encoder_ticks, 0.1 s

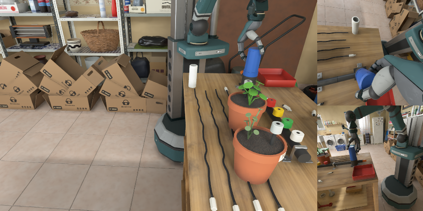R joints 3 26 83 72 159, 622 -32 984, 56 18 -81, -77 -24 -59, 63, tips 20 5 125, 20 83 125, 3 82 125. Torso joints 526. Base. Camera 1338 -657 1249, -83 25 -50, 30 96 -1
2083,2343,2991,2868,3857,63,20,5,125,20,83,125,3,82,125,526,0,0,2048

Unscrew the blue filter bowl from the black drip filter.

2102,2341,2996,2854,3605,48,15,32,122,20,63,123,4,71,122,525,0,0,2048
